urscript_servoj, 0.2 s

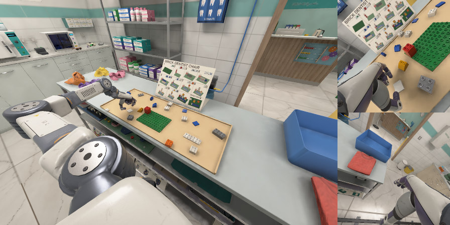R joints -50 79 98 115 94 -100 15, 351 -486 307, 0 0 -100, 100 0 0, 96, tips 15 -12 123, 21 106 124, 4 106 125, -13 107 122, -28 104 102. L joints 98 116 -103 78 112 -54 -42, 285 740 38, -1 0 -100, -100 -7 1, 26, tips 17 -19 107, 16 -75 108, 6 -44 74, -10 -40 66, -21 -39 59. Torso joints 655. Base. Head 52 39. Camera 103 67 518, 48 61 -63, 78 -62 0
servoj([-0.8675, 1.3844, 1.7089, 2.0117, 1.6462, -1.7504, 0.2606]) # right
rq_move(0) # right
set_thumb([0.015, -0.012, 0.123]) # right
set_index([0.021, 0.106, 0.124]) # right
set_middle([0.004, 0.106, 0.125]) # right
set_ring([-0.013, 0.107, 0.122]) # right
set_little([-0.028, 0.104, 0.102]) # right
servoj([1.7054, 2.0213, -1.8045, 1.3609, 1.9523, -0.9379, -0.7384]) # left
rq_move(187) # left
set_thumb([0.017, -0.019, 0.107]) # left
set_index([0.016, -0.075, 0.108]) # left
set_middle([0.006, -0.044, 0.074]) # left
set_ring([-0.010, -0.040, 0.066]) # left
set_little([-0.021, -0.039, 0.059]) # left
set_torso([0.655])
set_base([0.000, 0.000, 0.0000])
set_head([0.9013, 0.6818])

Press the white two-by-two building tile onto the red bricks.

servoj([-0.8675, 1.3830, 1.7088, 2.0111, 1.6462, -1.7501, 0.2589]) # right
servoj([1.7284, 2.0152, -1.8891, 1.3488, 1.9805, -0.8780, -0.7743]) # left
set_thumb([0.016, -0.018, 0.107]) # left
set_base([0.000, 0.000, 0.0003])
